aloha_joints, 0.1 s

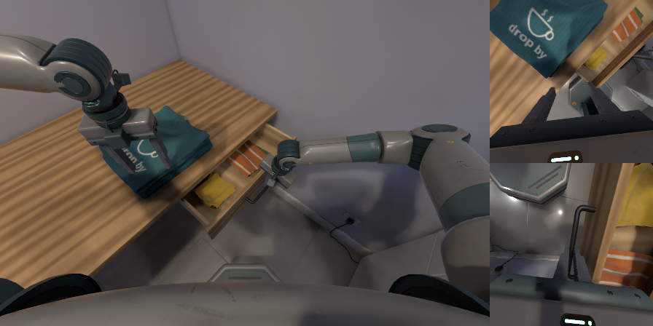R joints 67 33 -103 111 -124 66 -54, 508 -97 711, 11 14 -98, 63 75 18, 12. L joints 119 54 -118 139 98 -75 89, 411 253 1004, 0 0 -100, 17 -99 0, 81. Torso joints 710. Base. Head 0 55. Camera 126 0 1425, 57 0 -82, 0 -100 0
[2.077, 0.942, -2.060, 2.423, 1.715, -1.307, 1.559, 0.63, 1.168, 0.581, -1.791, 1.933, -2.164, 1.149, -0.947, 0.09, 0.710, 0.000, 0.000, 0.000, 0.001, 0.960]

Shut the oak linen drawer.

[2.077, 0.943, -2.060, 2.422, 1.716, -1.307, 1.557, 0.63, 1.172, 0.517, -1.774, 1.857, -2.147, 1.143, -0.957, 0.00, 0.710, 0.000, 0.000, 0.000, 0.004, 0.957]
